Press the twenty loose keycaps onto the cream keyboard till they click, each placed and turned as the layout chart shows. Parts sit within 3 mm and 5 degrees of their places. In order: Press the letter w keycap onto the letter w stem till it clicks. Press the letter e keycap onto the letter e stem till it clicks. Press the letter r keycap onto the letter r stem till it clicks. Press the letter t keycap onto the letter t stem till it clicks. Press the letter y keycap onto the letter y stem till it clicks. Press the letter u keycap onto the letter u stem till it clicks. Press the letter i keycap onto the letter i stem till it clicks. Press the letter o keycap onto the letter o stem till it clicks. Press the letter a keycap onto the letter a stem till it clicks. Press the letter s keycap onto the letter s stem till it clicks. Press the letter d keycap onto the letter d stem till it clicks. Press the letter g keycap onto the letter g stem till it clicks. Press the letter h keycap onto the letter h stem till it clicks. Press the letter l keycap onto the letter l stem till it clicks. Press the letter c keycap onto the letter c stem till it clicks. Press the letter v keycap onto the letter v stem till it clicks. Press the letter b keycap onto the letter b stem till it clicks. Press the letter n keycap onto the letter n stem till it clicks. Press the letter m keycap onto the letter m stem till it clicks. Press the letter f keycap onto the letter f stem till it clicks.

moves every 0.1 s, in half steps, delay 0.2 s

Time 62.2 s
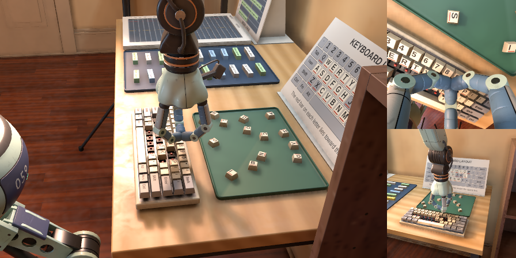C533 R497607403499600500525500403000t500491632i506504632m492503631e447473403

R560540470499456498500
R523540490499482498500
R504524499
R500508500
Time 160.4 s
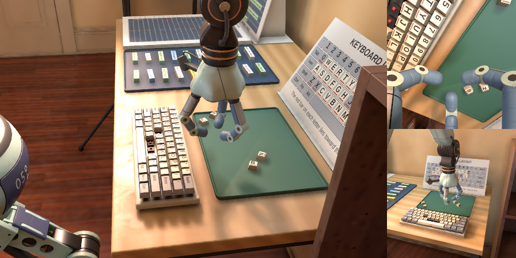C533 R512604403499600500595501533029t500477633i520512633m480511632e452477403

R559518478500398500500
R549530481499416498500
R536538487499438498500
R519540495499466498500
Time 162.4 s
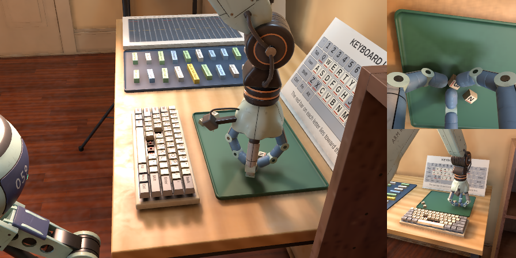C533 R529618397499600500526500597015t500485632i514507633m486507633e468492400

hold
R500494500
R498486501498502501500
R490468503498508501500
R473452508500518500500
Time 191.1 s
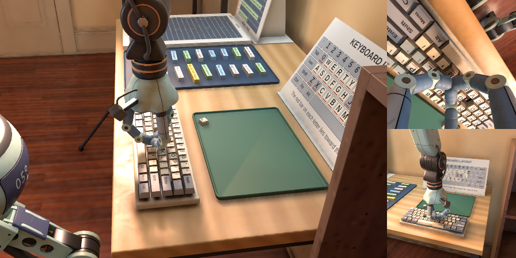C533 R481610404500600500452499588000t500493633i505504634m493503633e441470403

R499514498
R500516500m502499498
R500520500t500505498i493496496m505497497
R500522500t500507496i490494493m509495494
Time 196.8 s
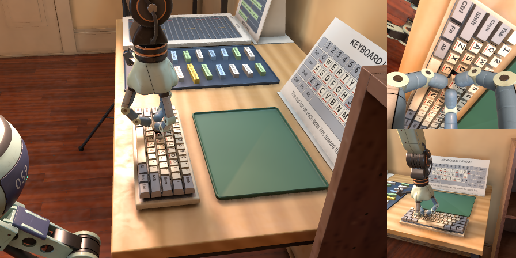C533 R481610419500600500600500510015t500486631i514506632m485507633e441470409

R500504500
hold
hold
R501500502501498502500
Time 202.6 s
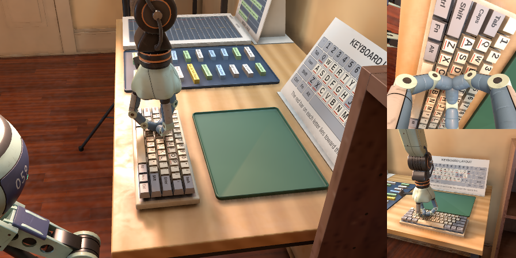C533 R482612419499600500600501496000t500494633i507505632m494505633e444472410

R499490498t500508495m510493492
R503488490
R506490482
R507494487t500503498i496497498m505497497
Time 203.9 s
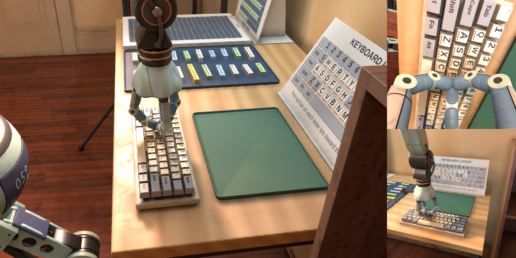C533 R483611418500600500599500486000t500494633i507505632m494505633e443471409

R500516500
R500520500t500504498i494496497m506496496
R500522500t500507497i491494495m509494494
R500522500t500507497
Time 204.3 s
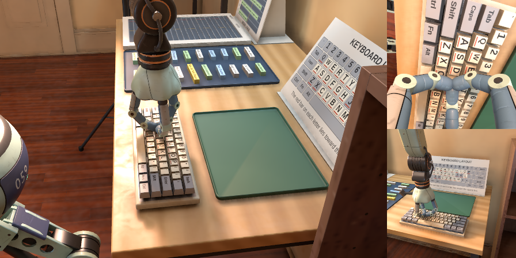C533 R482613419500600500599500486000t500494631i507505631m493505632e444472410

R501518502
R501502502m510494495
R500486500
R500486500t500507496m510493493
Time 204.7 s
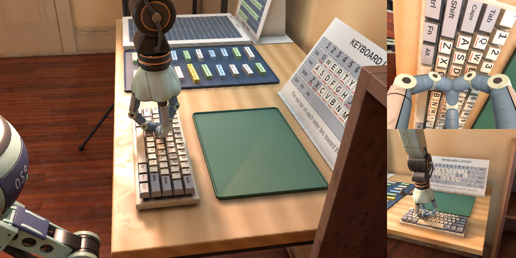C533 R482613419500600500599500486000t500495630i506504630m493505631e445472410

Ri491494494
R500498500
hold
R500498500i492494494m509494493
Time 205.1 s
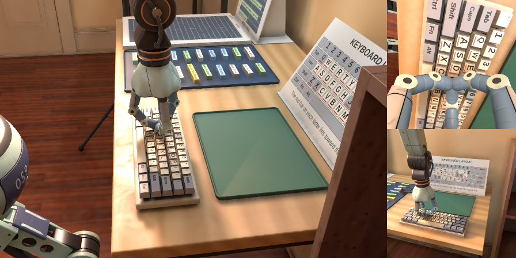C533 R482611419500600500599500486000t500494632i506504632m494504633e443471410

R500486497t500499500i499499499m502498498
R502472496500500503500t500484504i515508505m486507504
R502456493t500475506i526515507m475514506
R501446492t500473505i525514506m476514506
R500440490t500483502i516509503
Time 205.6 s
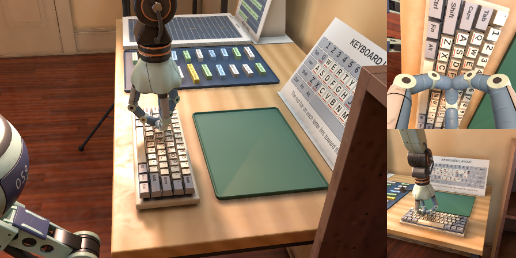C533 R482608418499600500599501486003t500490634i508505633m492505633e440470409

R501440492500500500500
R503438490i502501500
R503438490
R503440490
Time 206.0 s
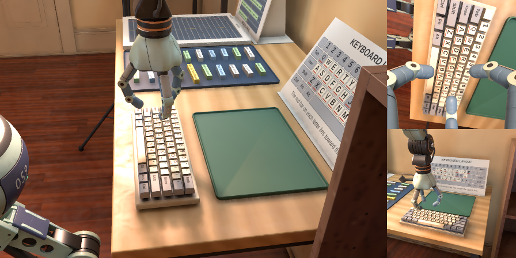C533 R483596416499600500599501486057t500464638i532519639m469518639e430464406

R503442490500500500500
R501452492t500499501
R501466494
R500482497t500499501
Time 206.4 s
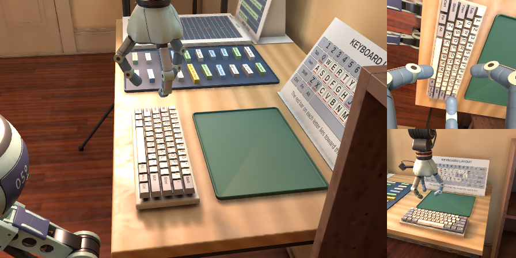C533 R483582414499600500599501486058t500464638i532519639m468519639e420461404

hold
hold
hold
hold
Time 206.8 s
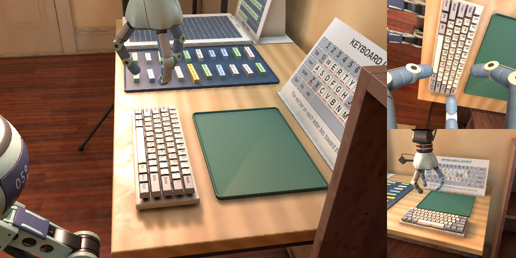C533 R483578414499600500599501486059t500463639i532519639m468519639e416460404

hold
hold
hold
hold
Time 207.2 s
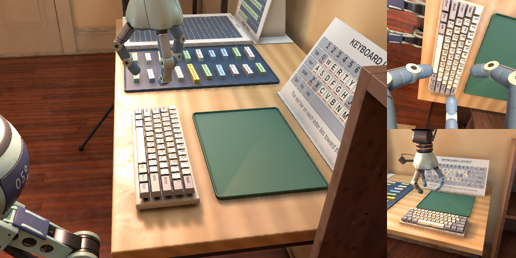C533 R483578414499600500599501486059t500463639i532519639m468519639e416460404

hold
hold
hold
hold
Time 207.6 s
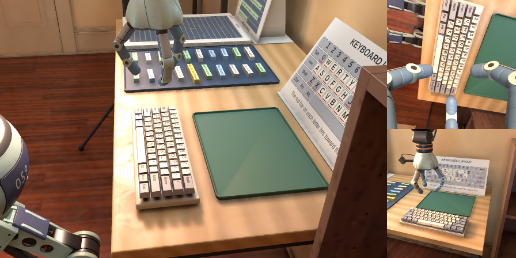C533 R483578414499600500599501486059t500463639i532519639m468519639e416460404

done
